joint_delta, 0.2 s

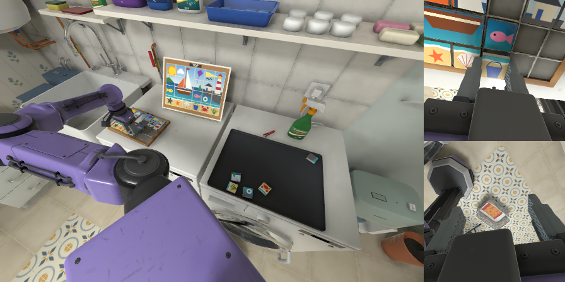R joints 151 -6 -92 82 77 -130 -38, 258 -561 464, 0 0 -100, 0 -100 0, 94. L joints 72 134 82 95 -56 -81 6, 107 707 42, 0 0 -100, 42 -91 0, 37. Torso joints 751. Base. Head 50 52. Camera 98 57 609, 39 47 -79, 77 -64 0

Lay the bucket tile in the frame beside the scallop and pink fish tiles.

L504496489498493511497463 B500500500 E499500
